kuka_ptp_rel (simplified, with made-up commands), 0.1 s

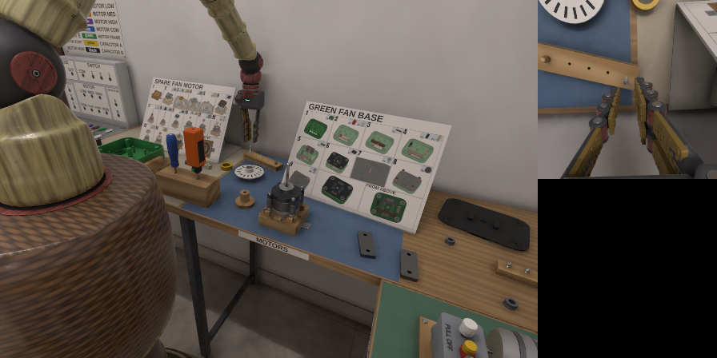R joints 6 42 28 63 0 47 0, 738 -78 89, 0 0 -100, 11 99 0, 21. Torso joints 287. Base. Camera -242 -489 484, 83 28 -48, 33 -94 3

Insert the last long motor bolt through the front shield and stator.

PTP_REL {A1 0.01, A2 0.26, A3 0.17, A4 -0.02, A5 0.00, A6 -0.41, A7 -0.01}
